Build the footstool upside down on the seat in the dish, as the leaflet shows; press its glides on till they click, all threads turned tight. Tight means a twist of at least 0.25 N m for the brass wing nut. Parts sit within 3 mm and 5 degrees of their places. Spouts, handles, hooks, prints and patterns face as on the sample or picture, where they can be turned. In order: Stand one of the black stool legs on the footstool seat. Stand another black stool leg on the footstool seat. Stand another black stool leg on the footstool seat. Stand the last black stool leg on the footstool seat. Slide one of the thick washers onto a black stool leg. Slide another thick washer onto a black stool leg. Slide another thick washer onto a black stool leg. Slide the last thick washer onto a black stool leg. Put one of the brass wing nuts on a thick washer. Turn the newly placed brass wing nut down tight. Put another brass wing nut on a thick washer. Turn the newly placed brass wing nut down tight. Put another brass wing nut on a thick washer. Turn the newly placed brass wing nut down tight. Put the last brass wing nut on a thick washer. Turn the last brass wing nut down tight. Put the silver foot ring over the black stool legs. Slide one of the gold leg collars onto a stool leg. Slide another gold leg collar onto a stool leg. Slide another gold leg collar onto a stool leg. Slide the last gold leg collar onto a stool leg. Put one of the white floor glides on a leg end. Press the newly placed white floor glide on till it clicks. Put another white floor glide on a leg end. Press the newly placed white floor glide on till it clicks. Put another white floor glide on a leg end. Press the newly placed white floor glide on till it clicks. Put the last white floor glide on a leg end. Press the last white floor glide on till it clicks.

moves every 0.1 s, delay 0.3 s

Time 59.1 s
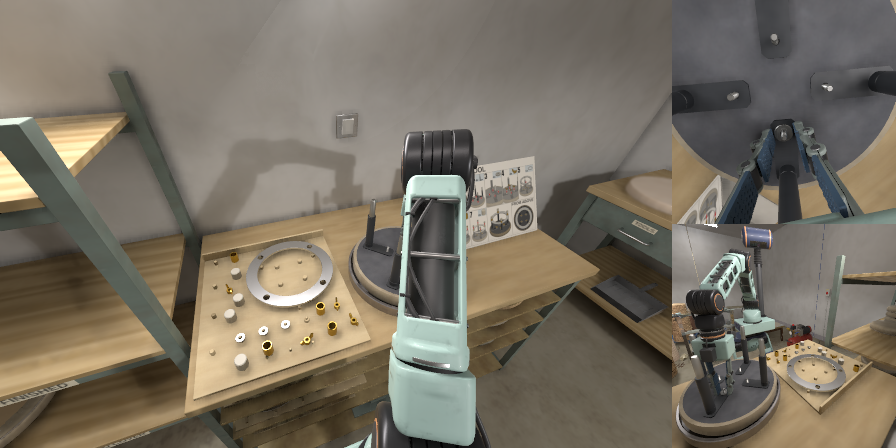C537 R564645416502600505404501528030e535538337

R499479499500500500506
R490472496
R479471491
R465478481500500500500
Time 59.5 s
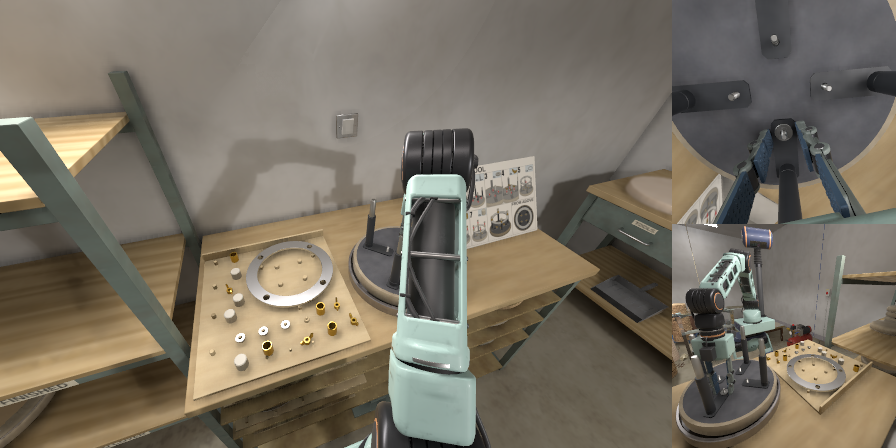C537 R564643416502600505404501528036e535537337

R454488471
R450498466500498500500
R450504465499496500500
R449509465498492501500
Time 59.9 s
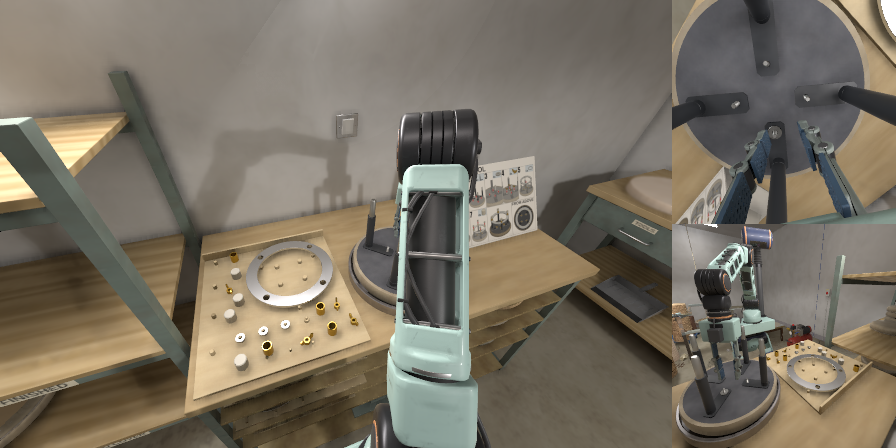C537 R555632412502600506404501528042e530529330

R449511465498488501500
R451511465498486500500
R450511464498484500500
R451512465498483501500
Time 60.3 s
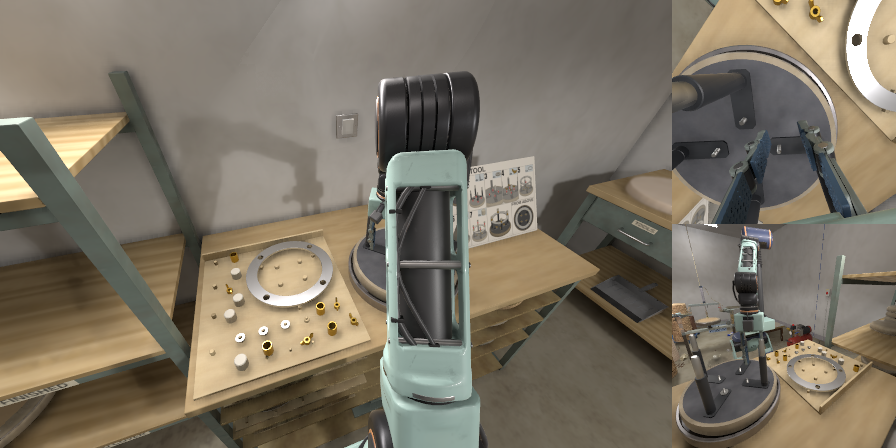C537 R533633397502600505402501521042e521518318

R450514465498482501500
R451514466498483500500
R450514465498483500500
R449514465498484500500
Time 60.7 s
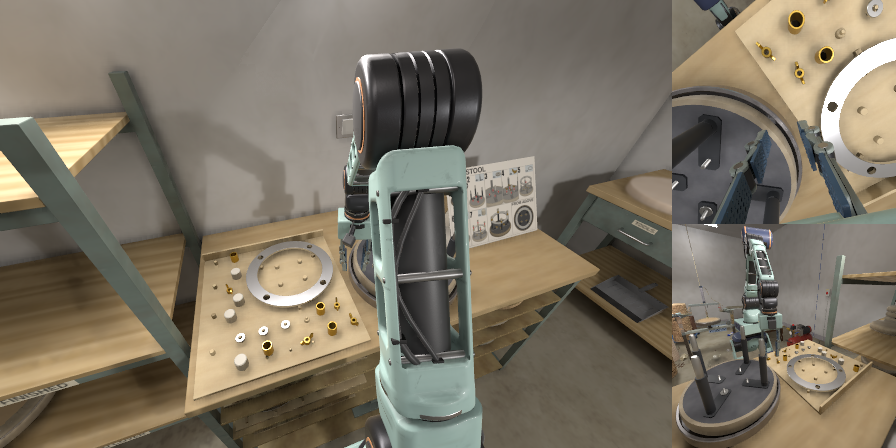C537 R512638381501600504400501498042e515514310

R451514466498485500500
R454514468498488500500
R458513471499491501500
R464512476499495501500
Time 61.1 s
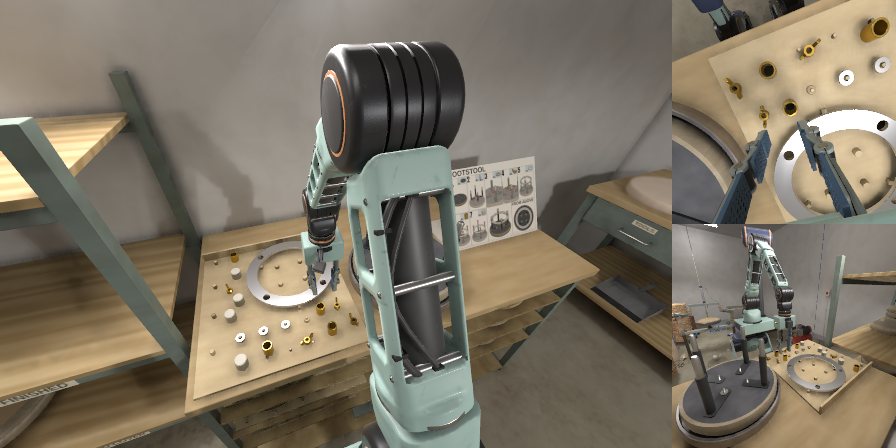C537 R490644367501600502404501473042e509512306

R473509482
R482506488
R489504492
R495502497
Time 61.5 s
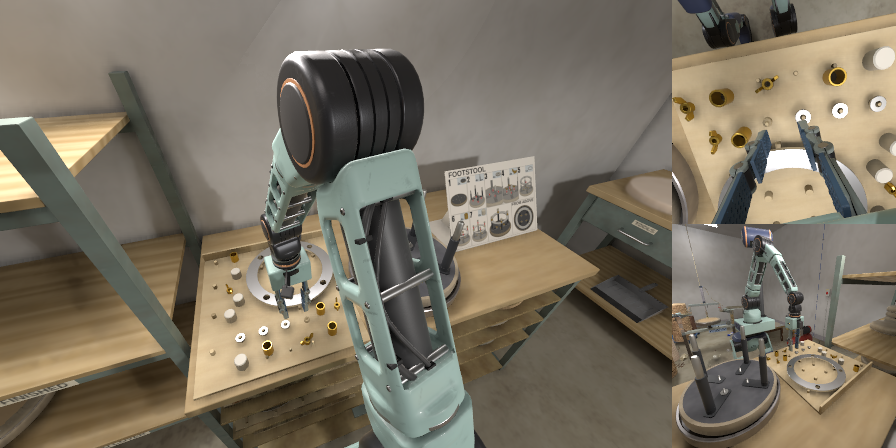C537 R472650354501600500409501459042e501514305

hold
hold
hold
R500506501501500500500
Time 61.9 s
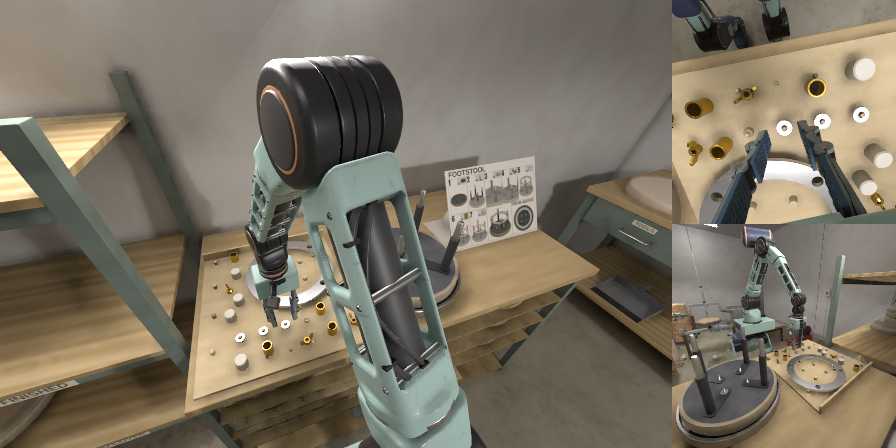C537 R466652350500600500409500460042e498514304

R500512502
R500514501
R501512500
R501508500
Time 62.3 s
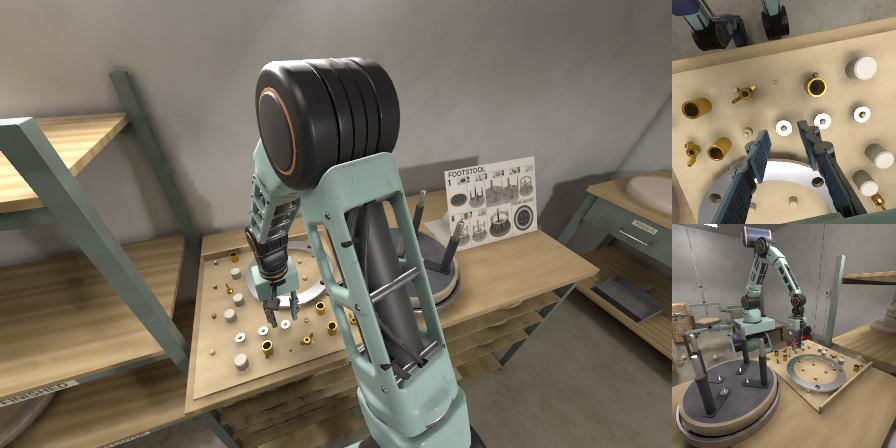C537 R466654351500600501409500460042e498515305

R500506500
hold
hold
R500500500500500500460
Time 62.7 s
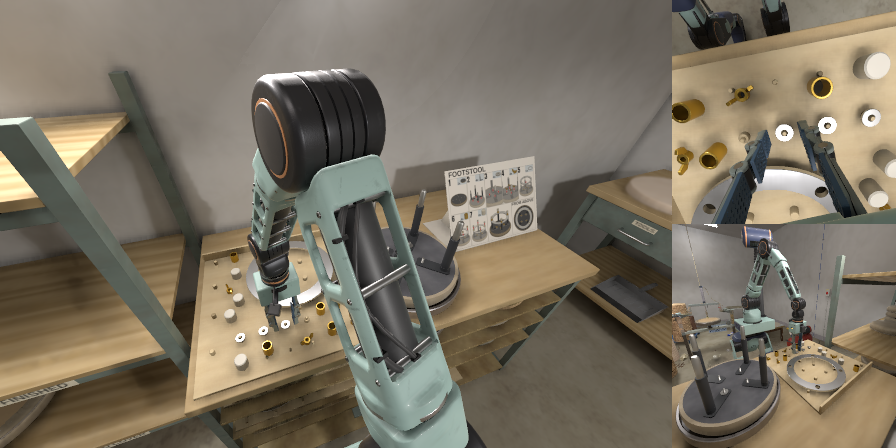C537 R466658351500600501409500460042e496517308

R500500500500500500460
R500500500500500500460
hold
hold
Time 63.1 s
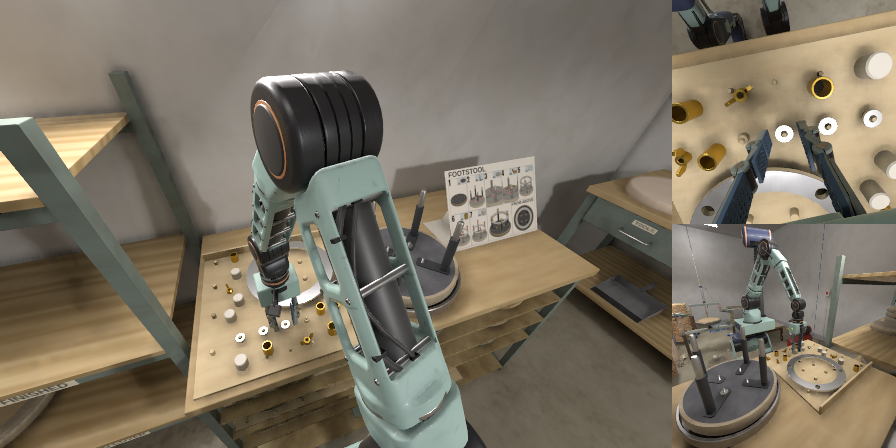C537 R466659351500600501409500460036e496517308

hold
hold
hold
R502491501
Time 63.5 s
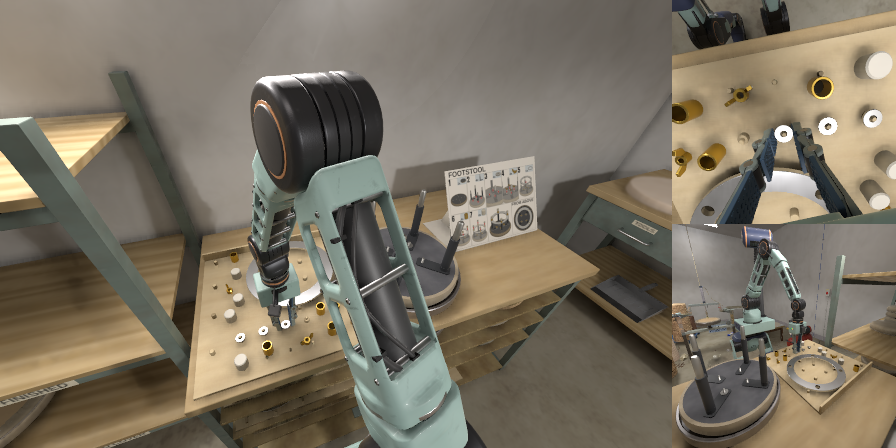C537 R466659351500600501409500460025e496517308

R504480503
R513471510
R522467517
R532467524
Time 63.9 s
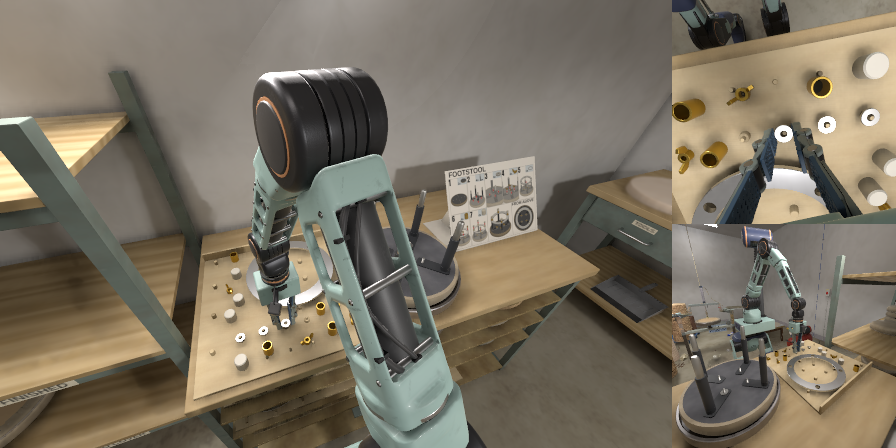C537 R467656351500600500409500460024e497517307

R538470529
R542475533
R544480534
R545485535
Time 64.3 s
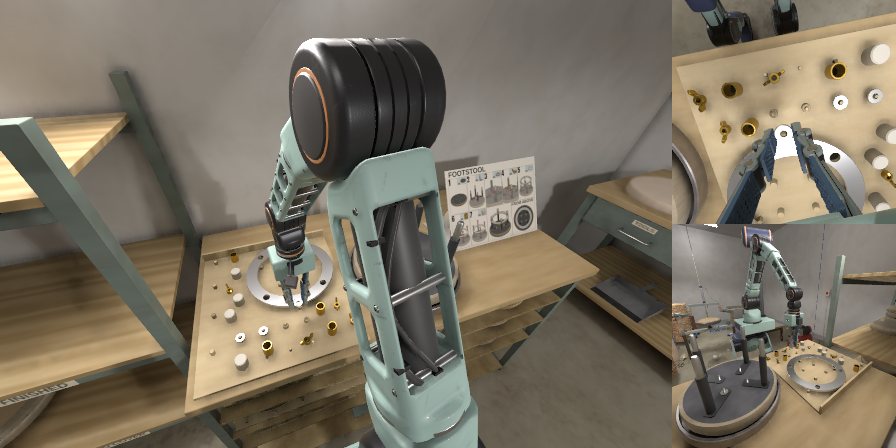C537 R477642359500600501409500460024e505512302

R546488536
R547491536
R547492536
R546494536
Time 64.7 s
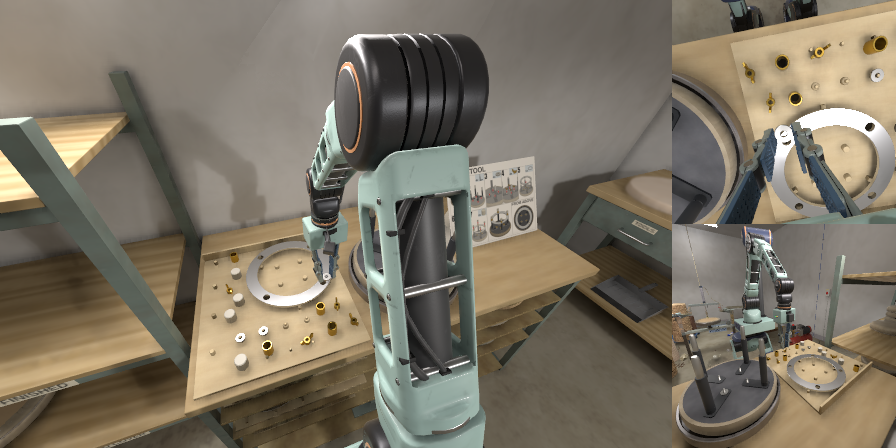C537 R497634374500600500409500460024e513511304

R547496537
R548498537
R547499536
R544501533
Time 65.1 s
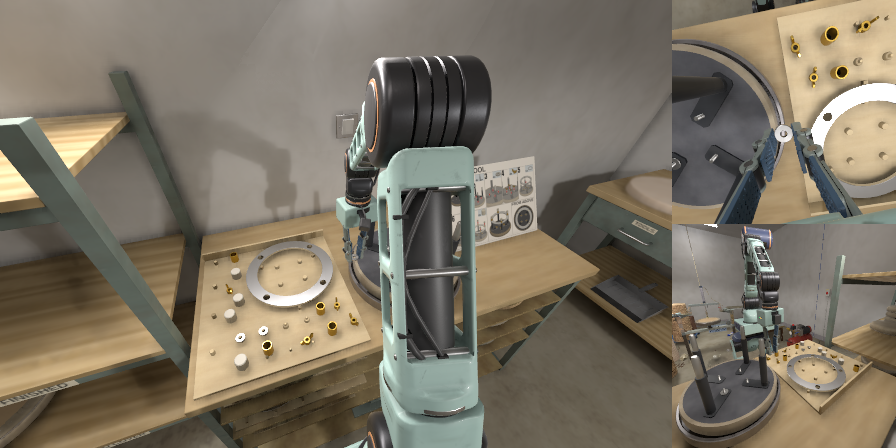C537 R517631390500600500409500460024e519515313

R539504528
R530510521
R520515515
R510514508
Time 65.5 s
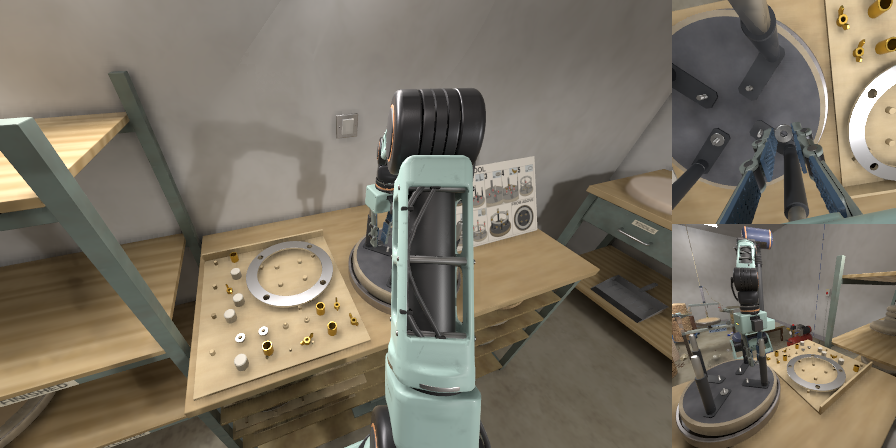C537 R537631404500600499408500460024e526523324

R503510503
R500505500
hold
hold
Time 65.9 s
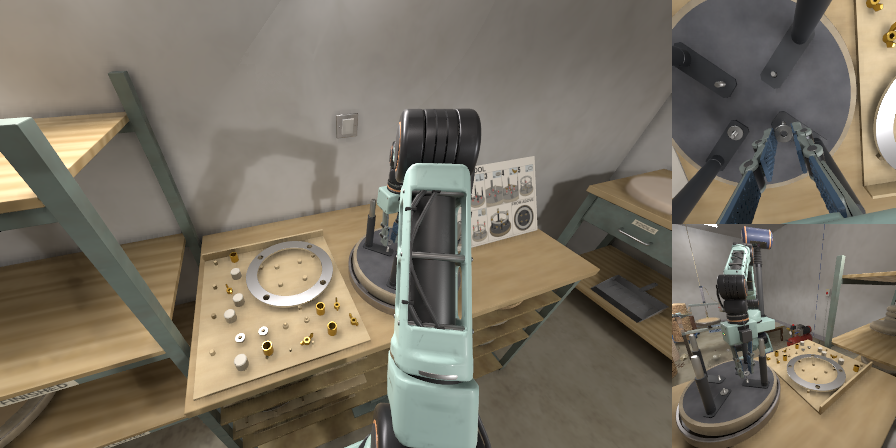C537 R545636410500600500408500460024e531530330

R500502500
R500505500
R500506500
R500506500
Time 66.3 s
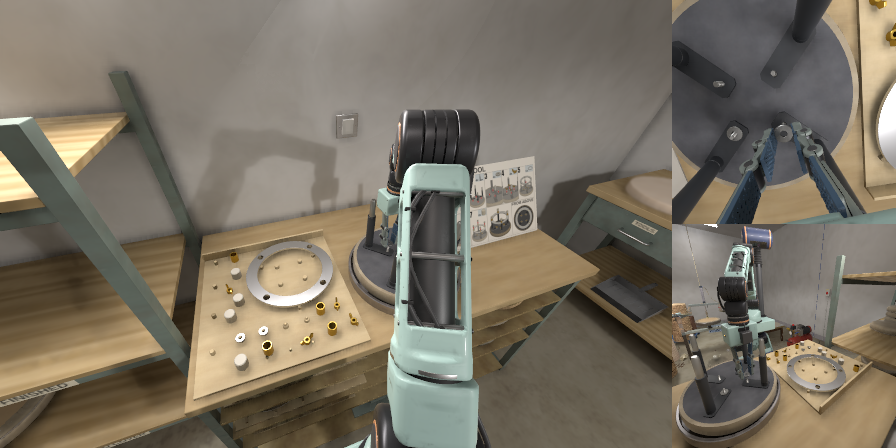C537 R545637410500600500408500460024e531530331

R500506500500499500500
R500506500
R500506500
R500506500
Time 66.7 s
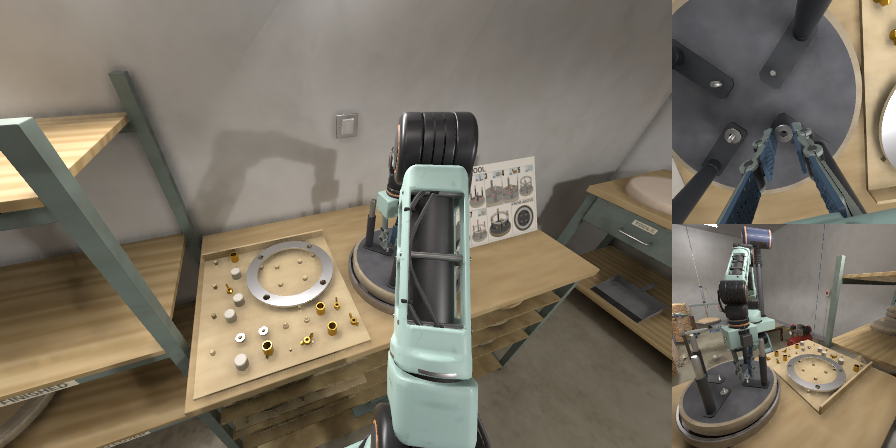C537 R545639410500600500408500460024e531531332

R500506500
R500507500
R500507500
R500505500
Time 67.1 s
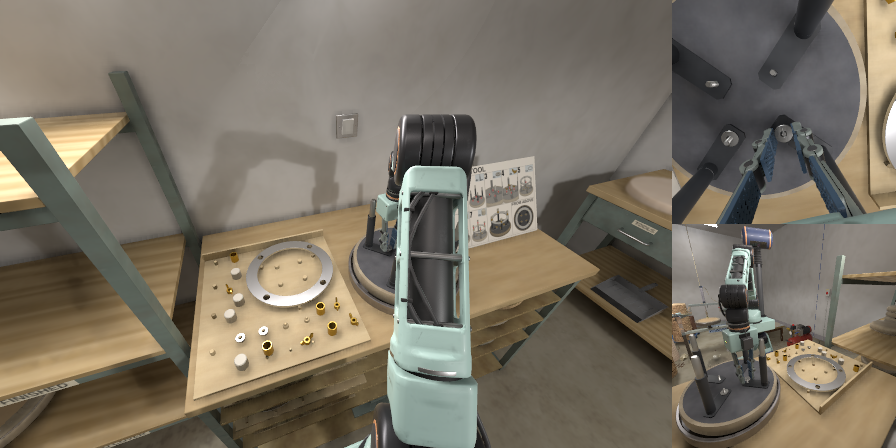C537 R545643410500600500409500459024e531532333

R500502500
hold
hold
R500500500500500500511
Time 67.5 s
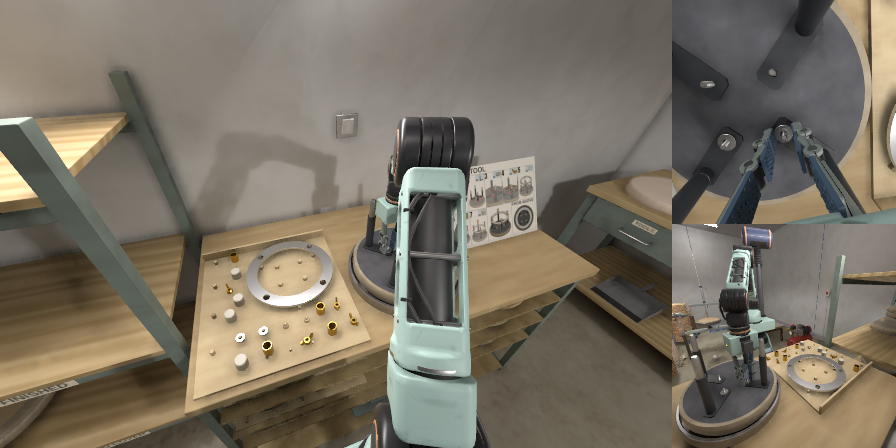C537 R545645410500600500409500459024e531533333

hold
hold
hold
R500494500
R500484500
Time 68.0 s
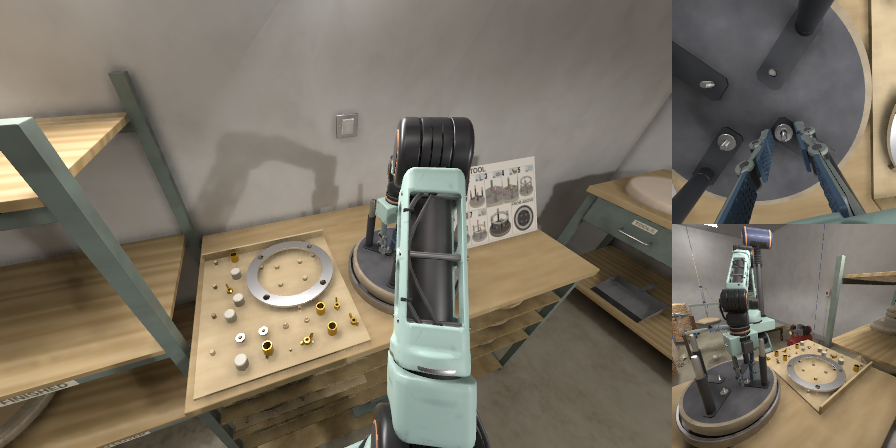C537 R545645410500600500409500459032e531533333

R496474497
R489468492
R477471483499500500506
R464479473
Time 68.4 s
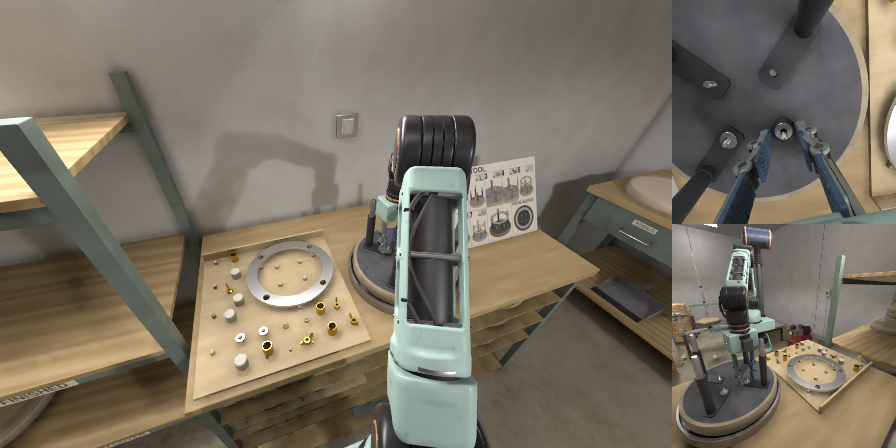C537 R545642410500600500409500459036e531532332

R455490467
R451498464
R451504465
R451508466
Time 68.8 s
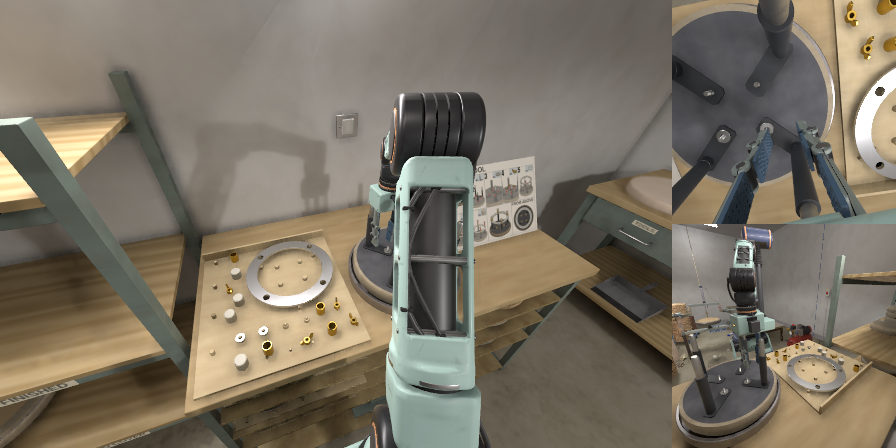C537 R535630403500600500409500459042e526523323

R451510466
R452512466
R451514466
R451515467
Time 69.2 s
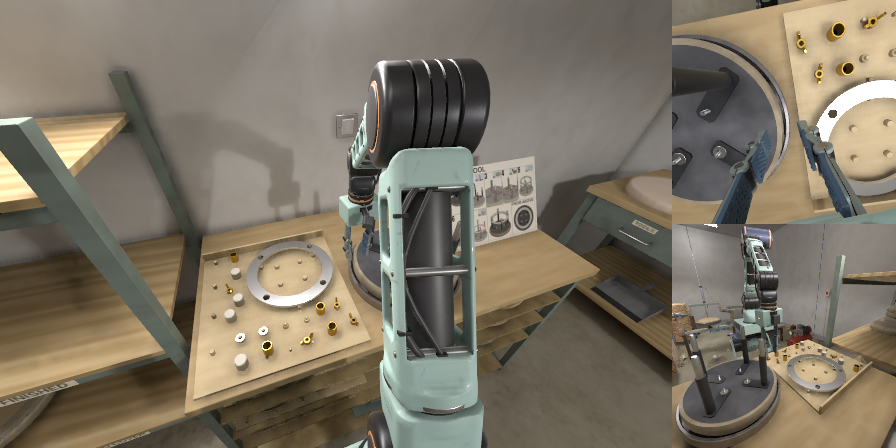C537 R516631390500600500409500459042e518515313

R451516467
R452516466
R452517466
R453517468
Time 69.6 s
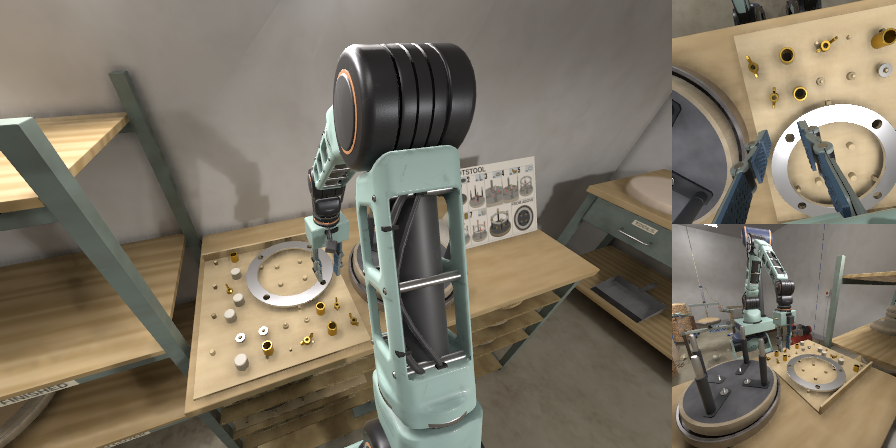C537 R493637373501600500409501459042e512512307

R454517469
R458515472
R464514476
R470512480
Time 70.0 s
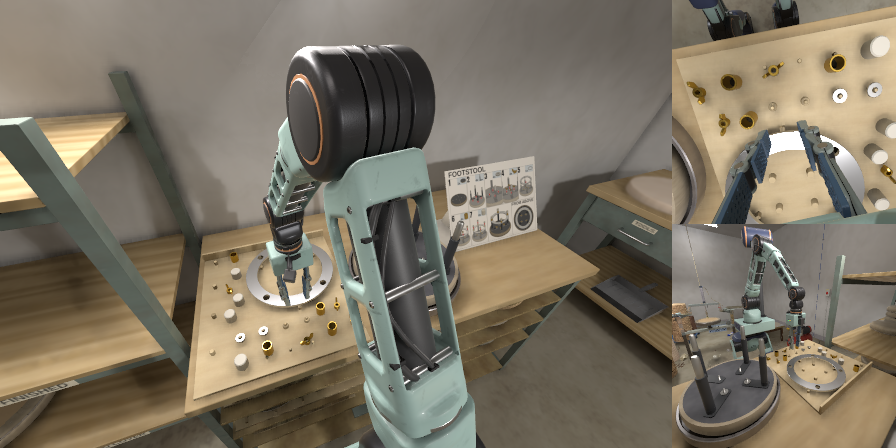C537 R474644361501600500409501459042e503513304

R479508486
R487505491
R493503496
hold
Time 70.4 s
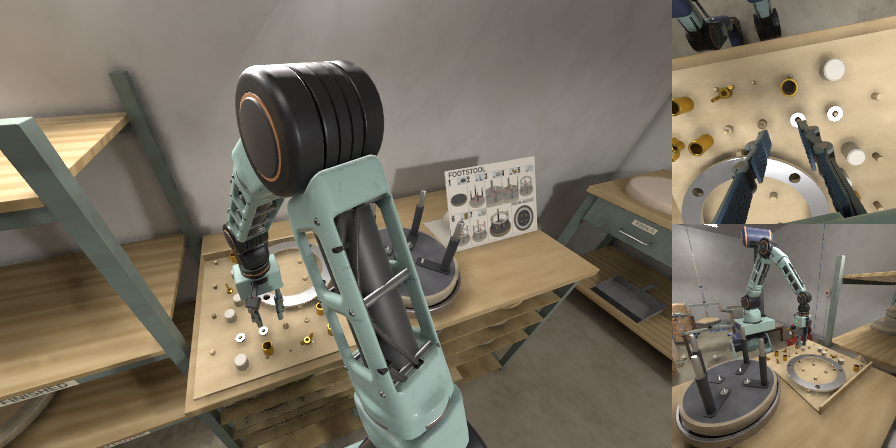C537 R457650349501600500409501459042e494515303

hold
hold
R501506501
R501512501501501500500
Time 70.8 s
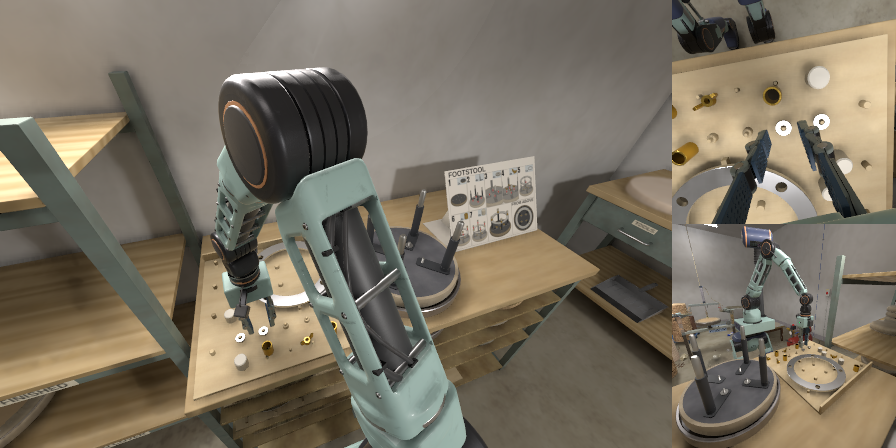C537 R452652345500600500409500459042e492516303

R501514501
R500511500
R500509500
R500506500
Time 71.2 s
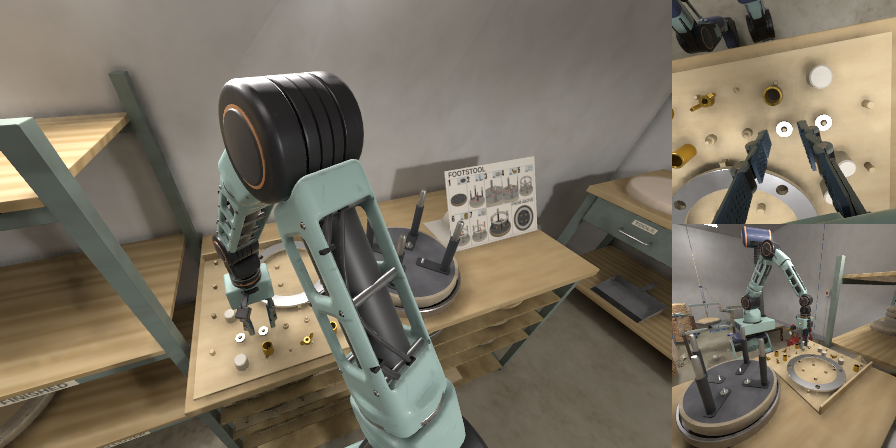C537 R452654346500600500409500459042e491517304

hold
R500501500
R500500500500500500460
R500500500500500500460
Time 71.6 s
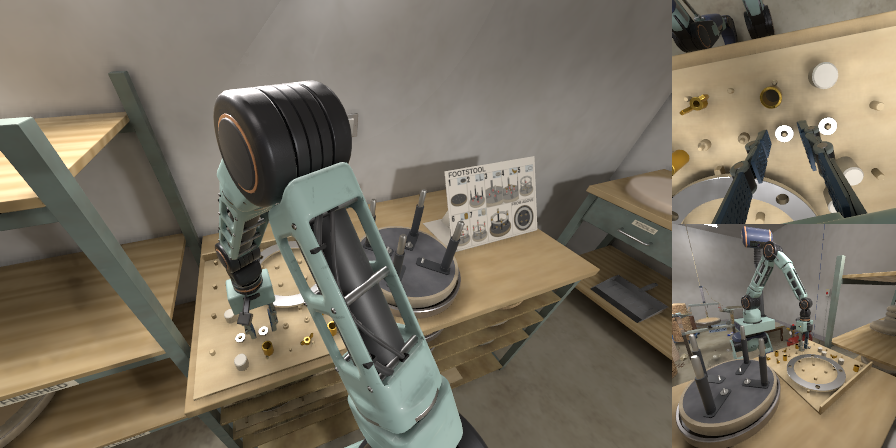C537 R452659346500600501408501460042e489519306

R500500500500500500460
R500500500500500500464
hold
hold
